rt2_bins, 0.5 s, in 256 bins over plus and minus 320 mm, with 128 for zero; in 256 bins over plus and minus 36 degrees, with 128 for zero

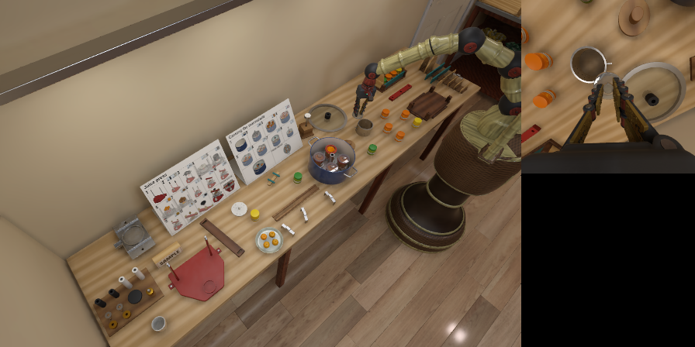R 631 321 127, 0 1 -100, 62 79 1, 19. Base. Camera 51 1675 1435, 41 -40 -82, -69 -72 0

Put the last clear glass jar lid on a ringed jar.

0 128 130 127 127 127 128 255 131 157 128
